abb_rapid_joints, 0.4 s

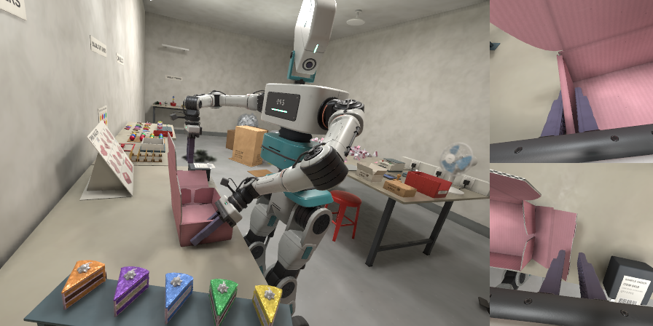R joints 81 60 -87 113 85 -86 60, 416 -260 911, 1 3 -100, -11 -99 -3, 24. L joints 68 32 -120 108 0 -68 104, 500 126 764, 75 -5 -66, -17 -98 -11, 15. Torso joints 387. Base. Camera 713 723 1236, -50 -82 -29, -87 48 13
T_ROB_R: MoveAbsJ [81.0,59.6,-86.9,113.3,84.8,-85.8,59.7], vmax, fine, tool0;
T_ROB_R: g_MoveTo 23.8;
T_ROB_L: MoveAbsJ [67.5,32.2,-120.2,108.1,0.4,-68.5,103.9], vmax, fine, tool0;
T_ROB_L: g_MoveTo 15.5;
Set_torso [386.8];
Set_base [0.0,0.0,0.0];

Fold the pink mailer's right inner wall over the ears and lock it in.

T_ROB_R: MoveAbsJ [73.6,62.0,-89.1,110.3,79.7,-77.7,55.2], vmax, fine, tool0;
T_ROB_L: MoveAbsJ [66.3,31.6,-120.5,106.9,-1.8,-69.6,105.0], vmax, fine, tool0;
T_ROB_L: g_MoveTo 15.3;
